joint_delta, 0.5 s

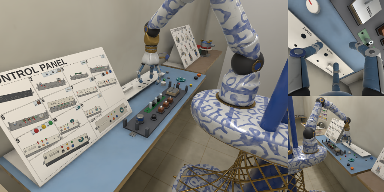R joints -47 33 -53 114 35 51 -135, 471 32 72, -1 0 -100, -33 94 1, 77, tips 0 -47 147, 40 23 147, -40 23 146. Torso joints 527. Base. Camera 72 783 433, 44 -76 -48, -86 -51 3

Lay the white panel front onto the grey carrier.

R662632513339579569574538t500479500i518510500m482510500 B500500500
